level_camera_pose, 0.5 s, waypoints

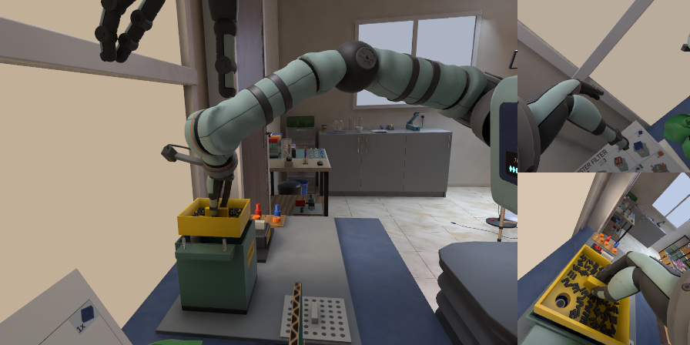R -94 213 618, -18 98 6, 26 -1 97, 7, tips 13 27 105, 22 45 106, 6 47 106. L -71 -31 274, -34 94 5, 93 34 -14, 81, tips 13 10 103, 18 -89 104, 3 -90 105. Base. Camera 413, -1 22 98, 100 4 0
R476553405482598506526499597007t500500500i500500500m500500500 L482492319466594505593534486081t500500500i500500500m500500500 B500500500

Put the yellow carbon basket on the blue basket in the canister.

R476557404483598506527499596000t504520493i495488495m499492496
